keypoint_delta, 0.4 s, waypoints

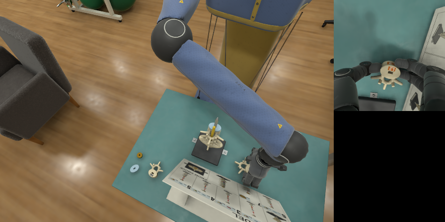R 269 857 160, 0 100 1, -36 1 -93, 32, tips 0 -29 158, 15 21 158, -15 30 161. Base. Camera 871, -10 87 49, 99 11 0

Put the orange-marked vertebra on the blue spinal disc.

R500459499495499486506499514t500505498i500499500m500490497 B500500500
